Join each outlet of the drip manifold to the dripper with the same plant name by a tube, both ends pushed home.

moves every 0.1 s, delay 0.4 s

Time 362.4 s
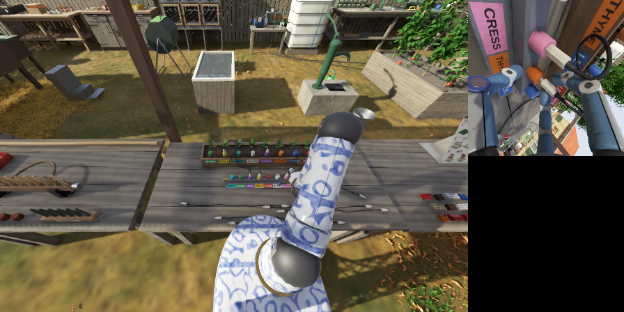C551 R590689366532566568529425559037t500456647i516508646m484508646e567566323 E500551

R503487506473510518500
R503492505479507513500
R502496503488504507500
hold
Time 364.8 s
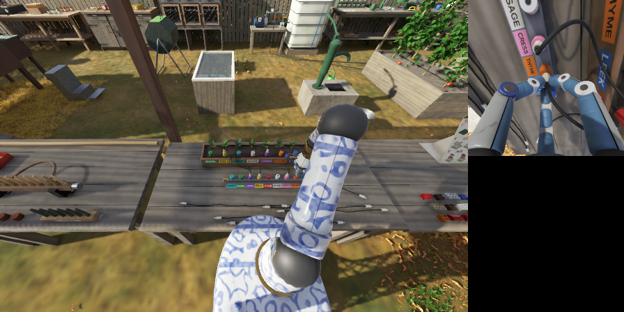C551 R590683367500600500567500575009t500490647i511506647m488507647e563560319 E500551

R500507500t500505498m506496497
R500508500
R500509500
R499511499
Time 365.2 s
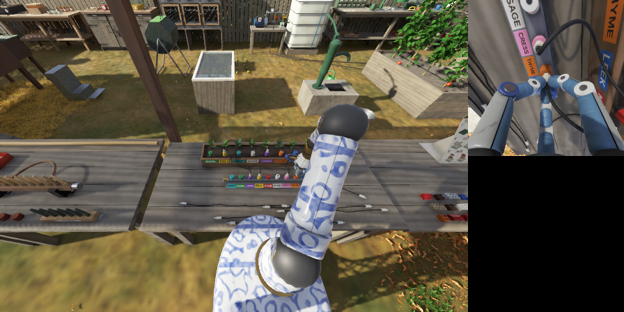C551 R590683367500600500567499575007t500491646i511506646m489507646e563560320 E500551

R500512499
R500513500
Rt500507497i491495497m508495497
R500505500i489495495m511496495
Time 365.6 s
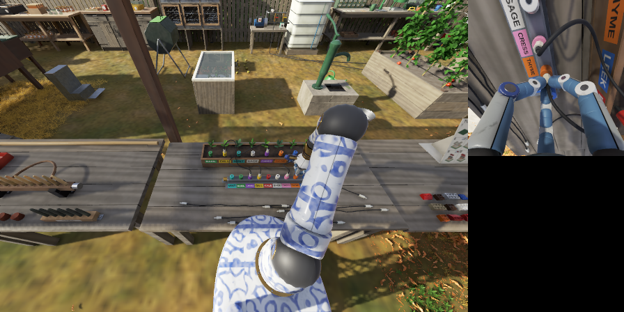C551 R590684367501600501567499575007t500491646i511507646m489507646e564560320 E500551

Rt500508496i488496495m513496494
Rt500508495i486495493m514496493
Rt500507497i489496495m511496495
R500501501t500502499i496499498m504499498
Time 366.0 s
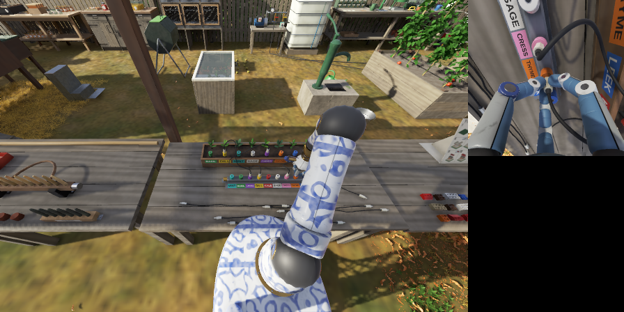C551 R590687367500600500567500575008t500491646i512505646m487505646e564562321 E500551

Rt500499500i501500500m499500500
R501500500t500498500i501501500m499501500
R501497500t500498500i502501500m498501500
R500490500t500498500i502502500m498502500
R500484500t500493500i504503500m496503500
R500487500t500493500i503503500m497503500
Ri501502500m499502500
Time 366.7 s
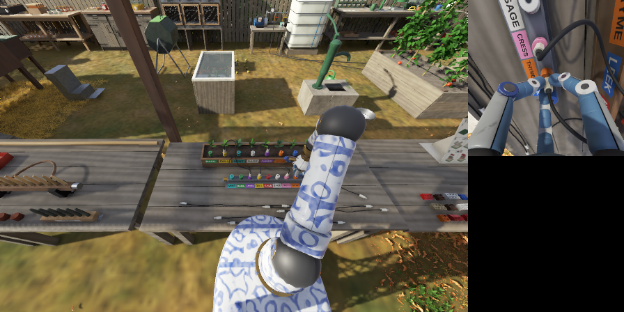C551 R590687367500600500567500575010t500491646i513505646m486506646e564561321 E500551

Rm501501500
hold
Rt500503500i498500500m502499500
R499502501t500505500i496498500m504498500
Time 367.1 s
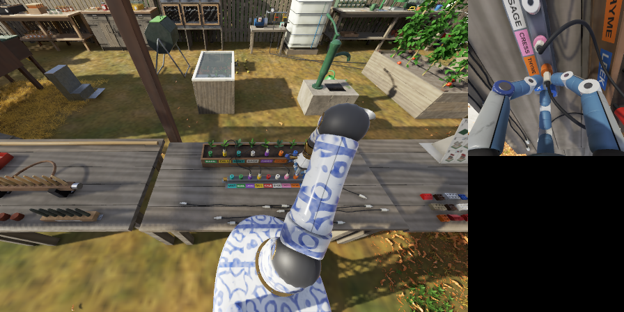C551 R590682367500600500567499575020t500484646i517508646m483508646e563559319 E500551

R499504502
R500504501t500505500i496498500m504498500
R500502500t500505500i496498500m504498500
Rt500505500i496498500m504498500
R500500500t500505500i496498500m504498500
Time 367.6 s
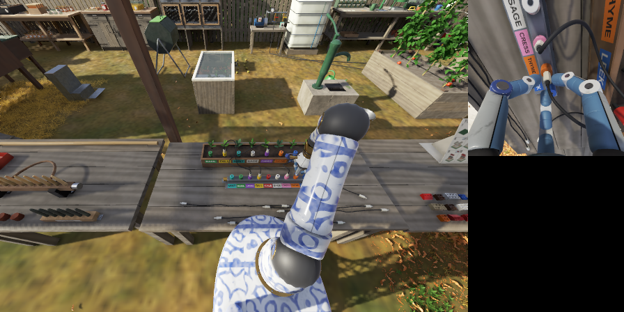C551 R590682367500600500567500575020t500483647i516509646m484509646e563559319 E500551

R500501500t500505500i496498500m499500500
Rt500501500i499500500m501499500
R500502500t500506496i493496495m508495495
R500503500t500505496
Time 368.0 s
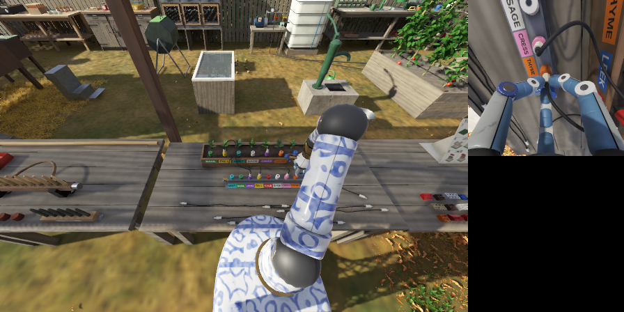C551 R590683367500600500567500575008t500490647i511506647m489507647e563560320 E500551

R500504499t500506497i492495496m510494496
R500506499m508495497
R500507500
R499509500
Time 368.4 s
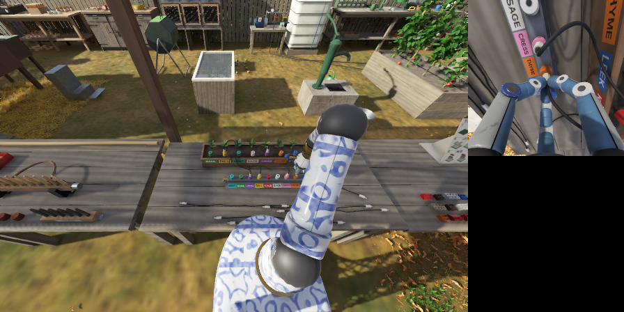C551 R590683367500600500567500575005t500492647i509506647m489507647e563560320 E500551

R499511500
R499513499
R500513500
R500513500
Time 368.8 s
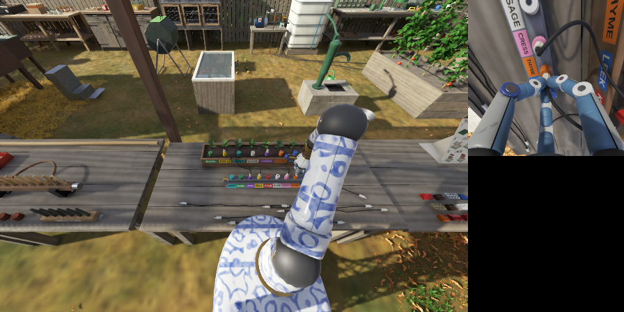C551 R590683367501600501567499575003t500493646i509505646m490506646e563560320 E500551

hold
hold
R499509500t500505498i494497497m507497497
R499506500t500500499i499500499m503499499
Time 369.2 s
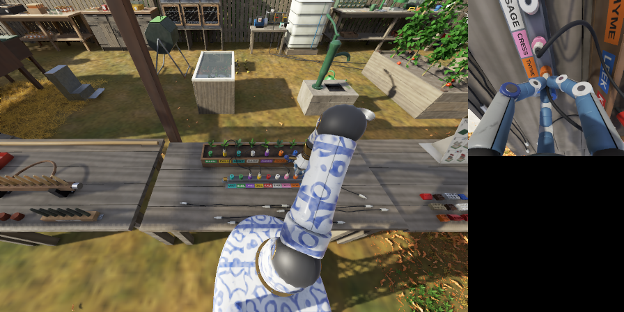C551 R590685367501600501567499575003t500492646i509504646m490505646e563560321 E500551

R499503500t500493500i504503500m498502500
R500499500t500491500i506504500m496503500
R500490500t500491500i506504501m495503500
R500480500t500496500
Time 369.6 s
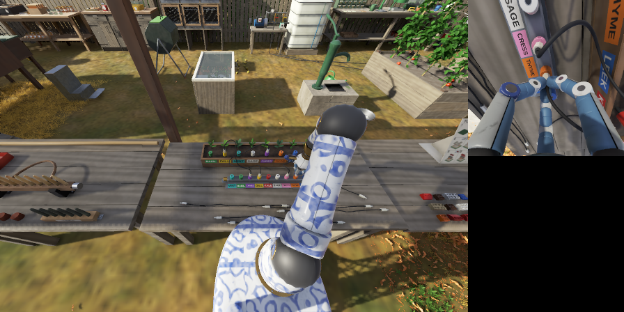C551 R590684367501600501567499575003t500492646i509504646m490505646e563560321 E500551

R500471499i501501501
R502466499499497500500m500500501
R514469497496487500500
R527475494492478499500m501500500
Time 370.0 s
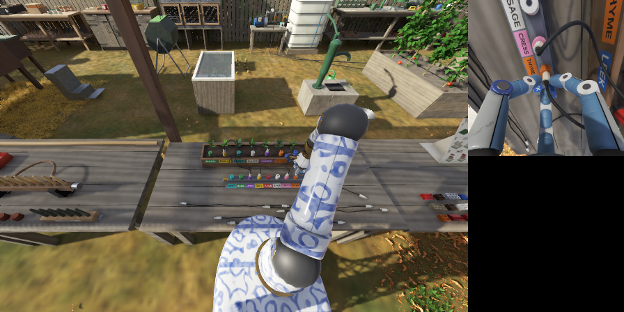C551 R590681367500600500567500575016t500483646i514508646m486508646e563559319 E500551

R534482493489473497500
R535488492488471496500
R535492492488471496500
R536494492488472496500
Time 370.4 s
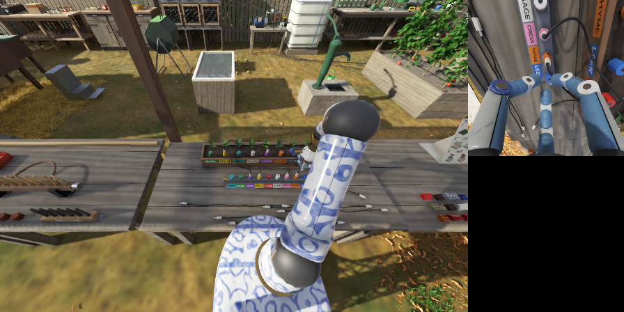C551 R594668366501600497556502583018t500483646i514508647m485508647e562553314 E500551

R536495492488472495500
R536498491488472494500
R537500491488473494500
R538500491488474494500
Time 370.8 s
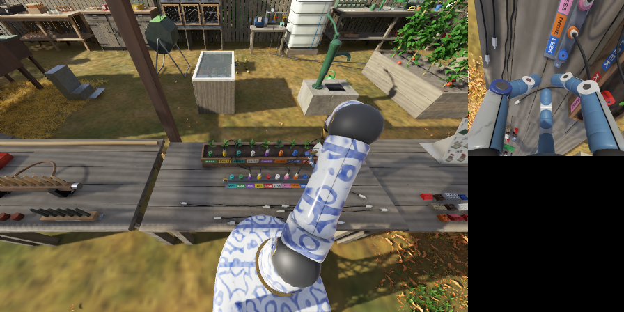C551 R609663362510598482518516597017t500483646i514508647m486508646e566556315 E500551

R538501491487475494500
R537502491487475494500
R538506491486476494500
R539511490486476494500
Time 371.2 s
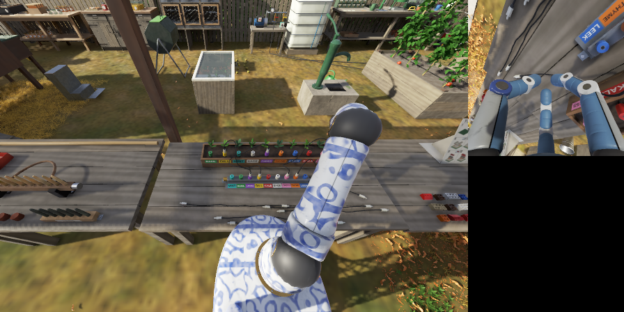C551 R626662358526593473480533592017t500483646i514508647m486508646e570561317 E500551

R541520490485477494500
R542527490485478494500
R541534490486479495500
R538537489487481496500
